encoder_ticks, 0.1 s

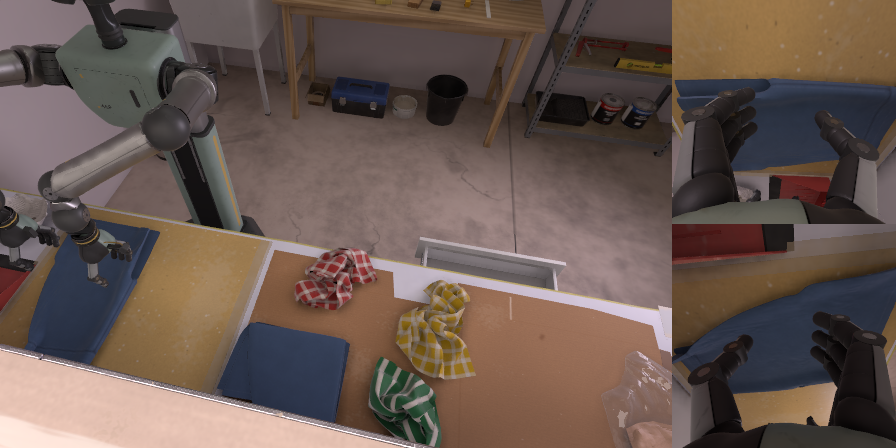R joints 115 20 -124 96 -64 21 -16, 555 -122 969, -1 0 -100, -100 1 1, 69, tips 0 -47 145, 23 41 147, 0 41 147, -23 40 147. L joints 113 20 -120 94 -67 19 -18, 556 114 972, 0 0 -100, 100 0 0, 69, tips 0 46 146, 23 -41 147, 0 -41 147, -23 -40 147. Torso joints 742. Base. Camera 1024 848 1979, -59 -13 -79, -21 98 1
3357,2277,639,3135,1325,2289,1861,69,0,-47,145,23,41,147,0,41,147,-23,40,147,3331,2280,685,3122,1284,2269,1848,69,0,46,146,23,-41,147,0,-41,147,-23,-40,147,742,0,0,2048

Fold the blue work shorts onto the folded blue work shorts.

3339,2275,634,3130,1335,2273,1861,59,0,-38,144,23,34,146,0,34,146,-23,33,146,3312,2274,682,3117,1294,2253,1850,60,0,38,145,23,-34,146,0,-34,146,-23,-33,146,742,0,0,2048
